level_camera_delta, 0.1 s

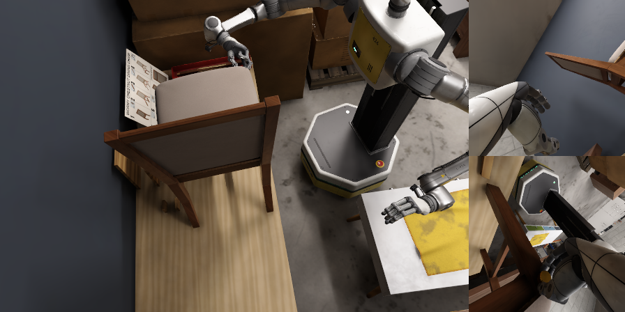R -88 1201 995, 19 -1 -98, 84 52 16, 19, tips 16 32 134, 26 67 135, 7 68 135, -11 47 60. L 422 1253 335, -85 27 -44, 31 95 -2, 59, tips 12 -13 134, 25 -89 135, 6 -89 135, -11 -89 131. Base. Camera 1598, -9 90 43, 100 10 0

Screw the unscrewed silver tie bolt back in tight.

R500500500511499445485t504536484i497482493m499481491r500499500 L500500500500500500501t500500500i500500500m500500500r500500499 B500500500
